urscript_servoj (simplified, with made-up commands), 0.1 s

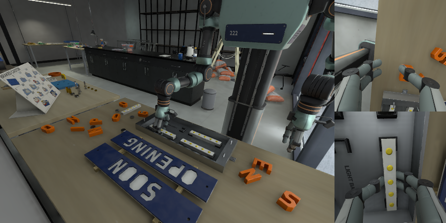R joints -2 -2 94 -1 -89 -8, 419 -228 21, 6 0 -100, 99 14 6, 18, tips 0 -17 144, 12 17 145, -12 17 146. L joints -39 16 136 12 -96 -155, 212 270 105, 0 0 -100, 97 23 0, 36, tips 0 27 145, 12 -26 147, -12 -26 147. Torso joints 906. Base. Camera 880 238 479, -65 -61 -46, -69 72 3
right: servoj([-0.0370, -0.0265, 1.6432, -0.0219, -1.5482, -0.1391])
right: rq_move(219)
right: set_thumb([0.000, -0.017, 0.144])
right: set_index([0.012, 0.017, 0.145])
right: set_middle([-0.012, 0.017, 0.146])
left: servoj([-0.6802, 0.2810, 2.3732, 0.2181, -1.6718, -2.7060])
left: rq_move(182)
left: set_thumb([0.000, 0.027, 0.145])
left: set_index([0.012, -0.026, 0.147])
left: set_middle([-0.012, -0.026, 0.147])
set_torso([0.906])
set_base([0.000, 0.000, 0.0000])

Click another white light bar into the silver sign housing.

right: servoj([-0.0312, -0.0259, 1.6283, -0.0215, -1.5435, -0.1386])
right: rq_move(250)
right: set_thumb([0.000, 0.007, 0.131])
right: set_index([0.012, -0.003, 0.138])
right: set_middle([-0.012, -0.003, 0.138])
left: servoj([-0.6791, 0.2789, 2.3717, 0.2167, -1.6719, -2.7077])
